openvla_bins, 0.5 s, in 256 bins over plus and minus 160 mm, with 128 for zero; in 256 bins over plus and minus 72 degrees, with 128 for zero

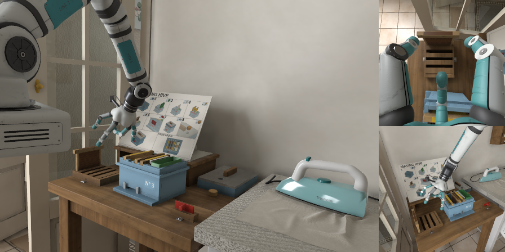R -312 41 1217, -52 74 42, 85 49 19, 114, tips 0 -80 147, 76 -24 147, 56 77 144, 12 -16 109, -91 -30 144. Base. Camera 1227, 5 -99 -15

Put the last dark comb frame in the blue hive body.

49 128 171 129 129 128 185 128 128 128 128 128 128 128 128 128 128 128 128 128 128 128 128 128 128
